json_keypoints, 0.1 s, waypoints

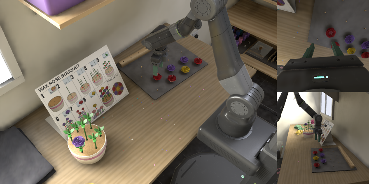R 531 -8 957, -1 1 -100, 30 -95 -1, 60. Base. Camera -121 824 1988, 45 -47 -76, -72 -69 0
{"arm": {"points": [531.7, -8.5, 1077.2, 519.0, 30.3, 957.4, 543.0, -46.1, 956.9]}, "base": [0.0, 0.0, 0.000]}

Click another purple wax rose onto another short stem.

{"arm": {"points": [535.7, -37.9, 1068.8, 522.9, 0.4, 948.9, 548.2, -75.6, 948.7]}, "base": [0.5, -0.4, 0.001]}
